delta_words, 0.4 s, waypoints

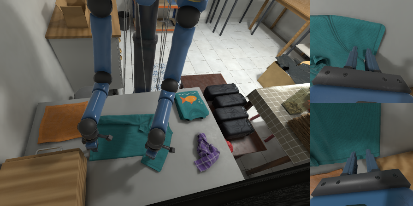R -243 856 299, -4 100 -4, 15 -4 -99, 27. L 73 853 266, 1 100 -4, -43 -3 -90, 24. Base. Camera 900, 8 81 59, 99 -10 0

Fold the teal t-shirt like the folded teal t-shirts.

R right 10 down 14 near 38 tipaway 1 cw 1 tipleft 3 close 3 L left 4 down 17 near 39 tipaway 2 cw 1 close 3 B500500500
